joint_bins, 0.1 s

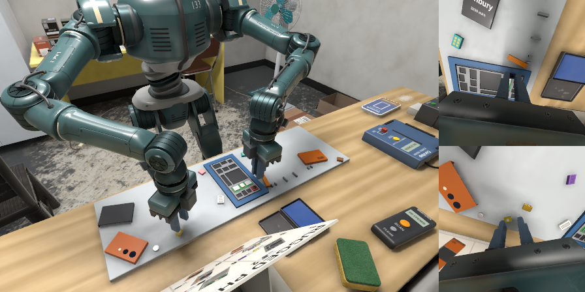R joints 72 37 -84 80 -103 82 10, 527 -207 49, 0 1 -100, -55 83 0, 25. L joints 77 17 -93 79 79 -82 151, 496 45 56, 0 1 -100, 100 -4 0, 12. Torso joints 404. Base. Camera 869 -296 533, -68 40 -61, 51 86 -1

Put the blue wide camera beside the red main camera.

128 128 128 128 128 128 127 58 129 119 124 116 131 132 127 19 128 128 128 128
